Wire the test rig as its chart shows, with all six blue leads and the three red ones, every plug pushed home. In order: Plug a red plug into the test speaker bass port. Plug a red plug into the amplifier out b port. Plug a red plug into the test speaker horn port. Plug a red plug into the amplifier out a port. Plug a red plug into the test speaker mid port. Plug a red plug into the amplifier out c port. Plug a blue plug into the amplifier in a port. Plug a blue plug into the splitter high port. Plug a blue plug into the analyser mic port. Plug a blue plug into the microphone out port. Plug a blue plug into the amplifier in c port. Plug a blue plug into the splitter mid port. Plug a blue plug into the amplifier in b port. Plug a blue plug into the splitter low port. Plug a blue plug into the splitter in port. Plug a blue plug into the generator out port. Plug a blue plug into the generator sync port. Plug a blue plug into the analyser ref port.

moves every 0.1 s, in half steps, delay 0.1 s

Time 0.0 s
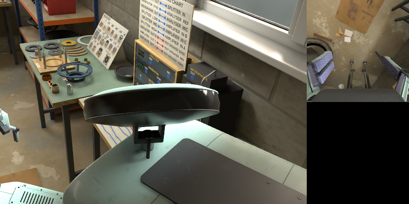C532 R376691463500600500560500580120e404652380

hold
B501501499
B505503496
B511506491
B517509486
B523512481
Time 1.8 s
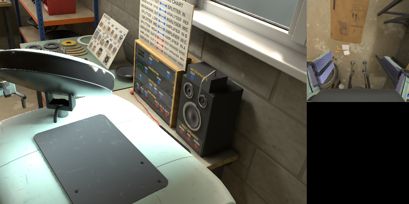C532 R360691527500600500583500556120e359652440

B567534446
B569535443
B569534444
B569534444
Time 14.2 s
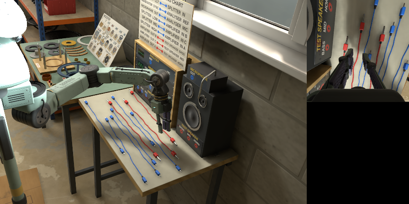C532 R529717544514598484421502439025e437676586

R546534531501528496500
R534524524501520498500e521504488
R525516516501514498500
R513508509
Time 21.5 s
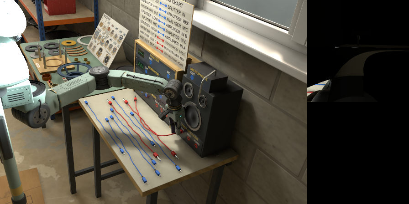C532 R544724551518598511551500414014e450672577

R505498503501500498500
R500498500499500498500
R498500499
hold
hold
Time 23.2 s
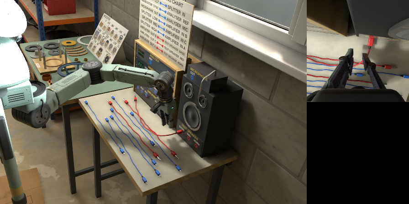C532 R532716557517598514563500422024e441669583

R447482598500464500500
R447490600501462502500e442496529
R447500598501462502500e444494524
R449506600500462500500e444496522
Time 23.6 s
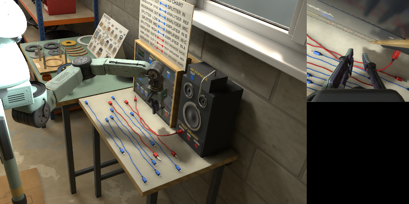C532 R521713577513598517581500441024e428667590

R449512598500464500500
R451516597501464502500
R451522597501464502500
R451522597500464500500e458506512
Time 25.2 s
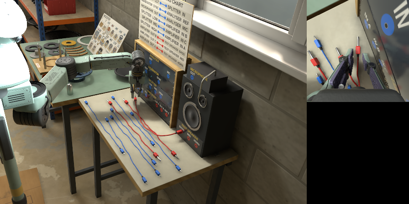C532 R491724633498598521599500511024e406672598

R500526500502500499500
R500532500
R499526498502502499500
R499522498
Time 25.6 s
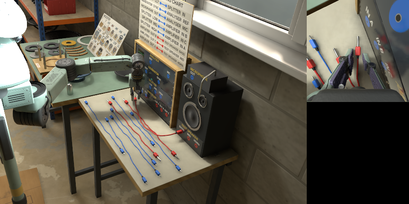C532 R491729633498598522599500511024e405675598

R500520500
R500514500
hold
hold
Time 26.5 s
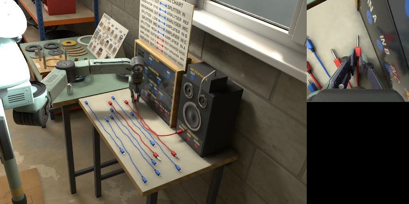C532 R491733633498597522599500510015e405677598

hold
hold
hold
hold
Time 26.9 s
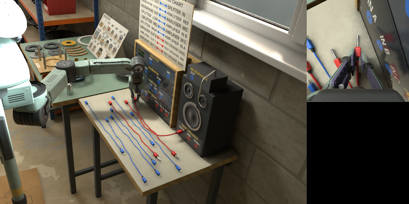C532 R491733633498597522599500510014e405677598

hold
R497480497e494484500
R495464489500504500500e492472500
R501462475500516500500e492474500
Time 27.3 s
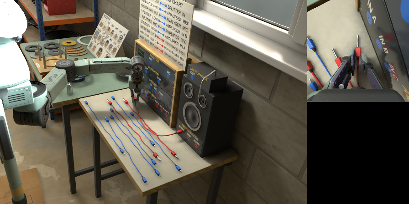C532 R491730633498597523599499510014e404676598

R510474462501526502500e494486500
R517480451499532502500
R519480449498536501500
R520478446498538501500
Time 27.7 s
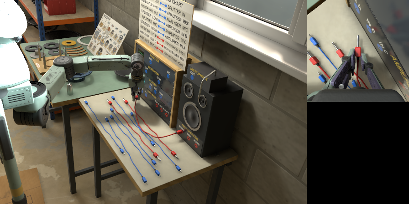C532 R493724624502597522600500491014e403672598

R519478449500536500500
R521482448500536500500
R520482446498538501500e504492499
R520482445498538501500e506490498
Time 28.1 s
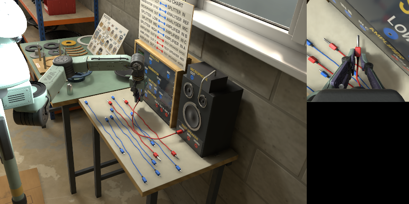C532 R497720613508597521593500464014e403671598

R518482445498538501500e506490498
R518486445498538501500e506494498
R520490446498536501500
R522496446500536500500
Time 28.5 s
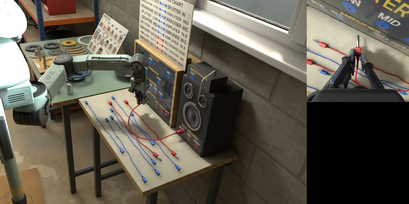C532 R501717602513598518580500440014e404669598

R523500443498536501500
R524504445498536501500
R526506451498534501500e520502496
R526512461500530500500
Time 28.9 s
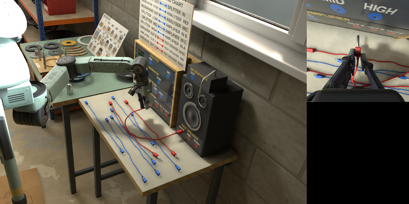C532 R506717591516598513562500422014e407671597

R528516473500524500500
R524520491
R520520505500504500500
R512514507
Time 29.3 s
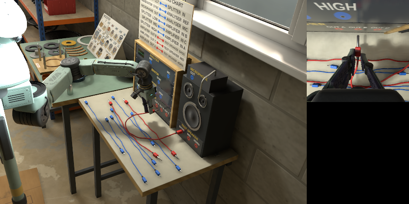C532 R511720587518598511551500414014e412672596

hold
R500500500
hold
hold
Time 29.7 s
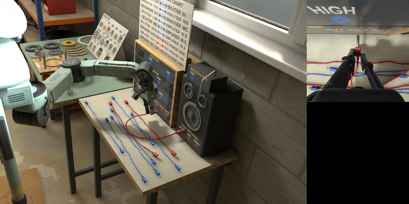C532 R512722587518598511550500414014e413673596

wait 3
R505498503
R512498507
R515498508
R515500510
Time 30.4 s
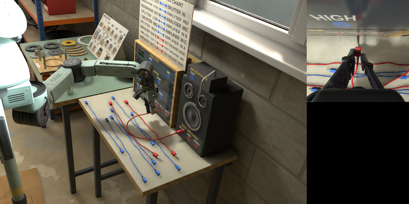C532 R514721588518598511550500414014e414673596

R517500510
R520500511501500498500
R520500511
R523500514
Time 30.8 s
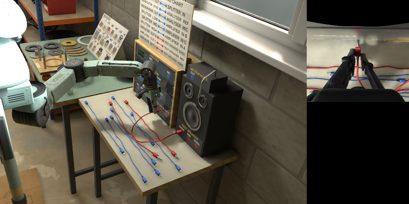C532 R517721590518598511551500414014e417673595

R525500514501500498500
R525502514
R522502510
R512502507e506496498
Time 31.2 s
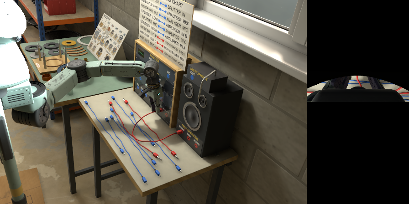C532 R521721592518598511551500414014e420674594

R510500506e502496499
Re502496499
R504500501501500498500
R498500499
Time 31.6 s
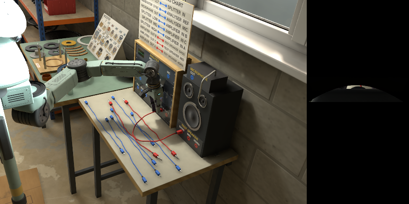C532 R521721592518598511551500414014e421673594

hold
R498500499500502500500
hold
hold
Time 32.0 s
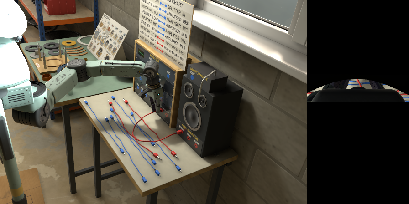C532 R521721592518598511550500414014e420673594

R498500499498500501510
hold
R500500500500500500500
R500500500
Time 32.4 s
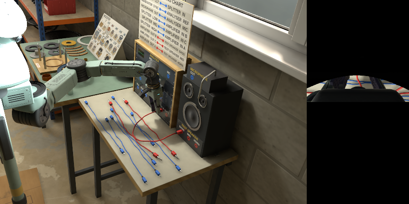C532 R520721592518598510550500414024e420673594

R498496499
R488484493
R477472484
R473468472500508500500
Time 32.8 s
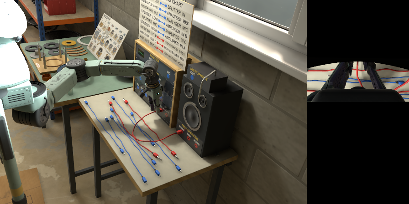C532 R519719591518598511550500414024e419673594

R481472462500518500500
R500478454501526502500e501484498
R515484452501534502500
R523490448500538500500
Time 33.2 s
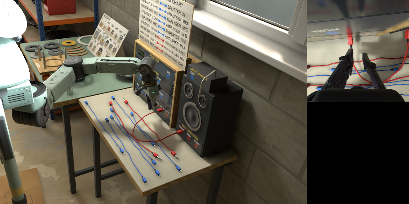C532 R517714583519598509538501407024e417670595

R525494449498538501500
R523496448498538501500
R521498448500538500500e526500490
R520500446500538500500e524500491
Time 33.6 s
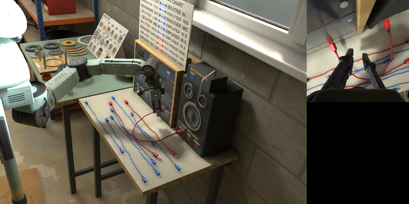C532 R521713572521598502511500401024e422670593

R520504446500538500500e528502488
R518508447500538500500
R518512447500538500500
R518510447500538500500
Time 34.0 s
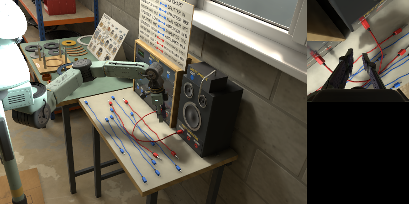C532 R525714561521598497483501401024e428671591

R518514447500538500500
R518516447499538498500e530510487
R519518449499538498500e527508486
R519516449500538500500
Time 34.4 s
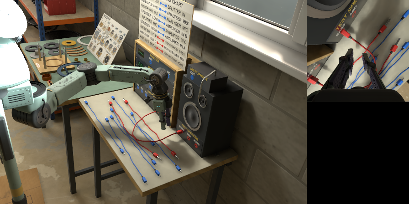C532 R529716550519598492457501410024e434674588

R519518449500538500500
R519516449500538500500
R519518449500538500500
R519518449500538500500
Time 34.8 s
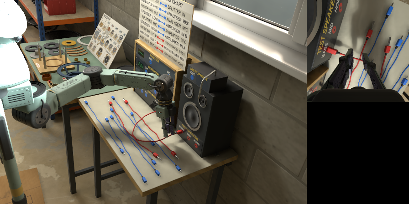C532 R533720539516598487434501425024e441676584

R519518449500538500500e533506476
R515514458500532500500
R514512463500528500500
R511510472499520498500
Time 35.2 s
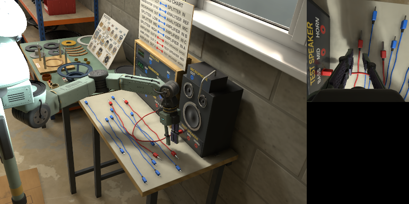C532 R537723529512598483417500445024e448678578

R507506481499512498500
R504502491500506500500
hold
hold
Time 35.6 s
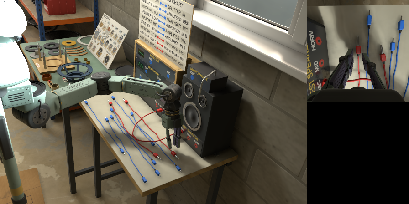C532 R538725526510598482412500452024e452679576

hold
R500512500498498499500
R500524500498496499500
R498530501
R498524501
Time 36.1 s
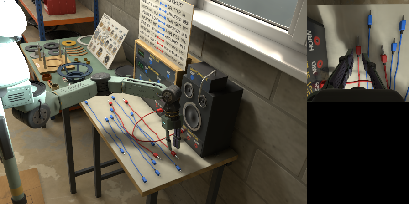C532 R538727526511598481413501451024e451681576

R500520500
R500520500
R500514500
hold
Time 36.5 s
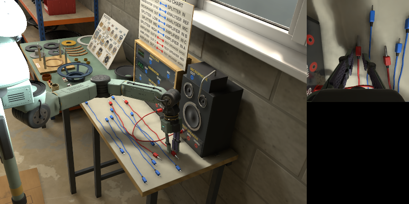C532 R538732526511598481413500450024e451683576

hold
R499500498500500500476
hold
hold
hold
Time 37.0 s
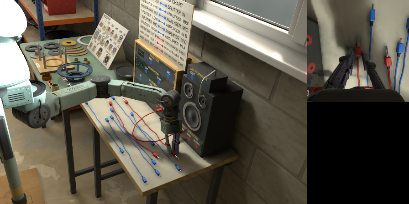C532 R538733526511598481413500450021e451684576

hold
hold
hold
hold
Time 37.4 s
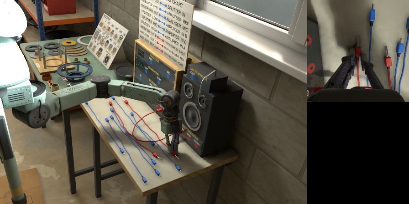C532 R538733526511598481413500450014e451684576

hold
hold
R500480500498498501500e499482502
R502462499498494501500
